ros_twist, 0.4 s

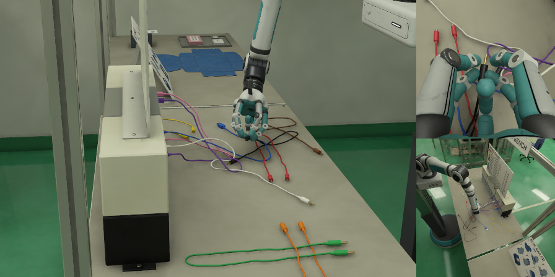R 459 -166 80, 23 72 -66, 40 -68 -61, 19, tips 0 -24 146, 23 -8 147, 3 6 141, 13 -17 93, -14 -7 146. Base. Camera 780 1542 716, -11 -93 -35, -99 12 0

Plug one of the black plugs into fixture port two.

twist: {linear: {x: 0.014, y: 0.021, z: 0.062}, angular: {x: -0.01, y: 0.00, z: 0.20}}
gripper: {position: 0.019}
thumb: {thumb_x: 0.000, thumb_y: 0.000, thumb_z: 0.000}
index: {index_x: 0.000, index_y: 0.000, index_z: 0.000}
middle: {middle_x: 0.000, middle_y: 0.000, middle_z: 0.000}
ring: {ring_x: 0.000, ring_y: 0.000, ring_z: 0.000}
little: {little_x: 0.000, little_y: 0.000, little_z: 0.000}
cmd_vel: {linear: {x: 0.000, y: 0.000}, angular: {z: 0.000}}
